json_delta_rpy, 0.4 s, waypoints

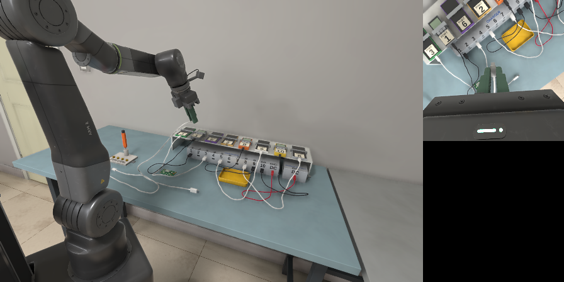R 458 133 265, 41 0 -91, 0 -100 0, 10. Base. Camera 44 -508 505, 57 72 -40, 80 -60 5

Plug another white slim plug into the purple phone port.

{"arm": {"position": {"x": 94.0, "y": 43.4, "z": -121.4}, "rotation": {"roll": -0.1, "pitch": 0.9, "yaw": 28.8}, "grip": 0.00}, "base": {"forward": -0.1, "left": 0.0, "turn_left": 0.0}}
